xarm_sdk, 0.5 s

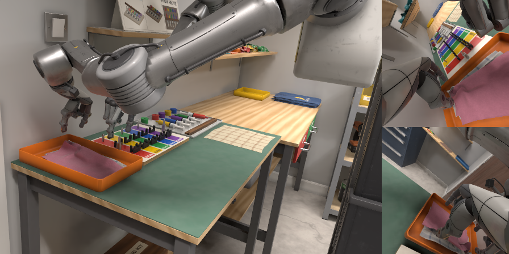R 561 176 129, 7 5 -100, 0 100 5, 47, tips 12 8 134, 16 93 135, 7 48 80, -11 43 72. L 729 186 108, 25 0 -97, 0 100 0, 32, tips 13 -16 134, 16 -82 135, 7 -47 80, -11 -43 71. Base. Camera 12 886 434, 40 -87 -29, -89 -45 11
right.set_servo_cartesian([560.6, 176.1, 129.2, 177.1, 4.0, 179.8])
right.set_gripper_position(381)
right.move_thumb(11.5, 7.7, 134.2)
right.move_index(16.3, 93.2, 135.4)
right.move_middle(6.9, 47.5, 80.4)
right.move_ring(-10.7, 43.3, 71.6)
left.set_servo_cartesian([729.1, 186.5, 107.7, -179.9, 14.2, 179.9])
left.set_gripper_position(265)
left.move_thumb(12.9, -16.0, 134.3)
left.move_index(16.5, -82.1, 135.3)
left.move_middle(6.5, -46.9, 80.3)
left.move_ring(-10.6, -43.4, 71.5)
base.move(0.0, 0.0, 0.0)

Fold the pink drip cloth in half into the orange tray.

right.set_servo_cartesian([560.6, 176.0, 129.1, 177.0, 4.0, 179.8])
right.set_gripper_position(379)
right.move_thumb(12.2, 8.2, 134.3)
right.move_index(16.3, 92.8, 135.4)
right.move_middle(6.9, 47.3, 79.7)
right.move_ring(-10.6, 42.8, 71.2)
left.set_servo_cartesian([737.5, 188.7, 92.3, -180.0, 15.4, 179.8])
left.set_gripper_position(169)
left.move_thumb(14.5, -23.9, 134.3)
left.move_index(16.6, -73.6, 135.5)
left.move_middle(7.0, -46.9, 80.4)
left.move_ring(-10.6, -43.4, 72.1)
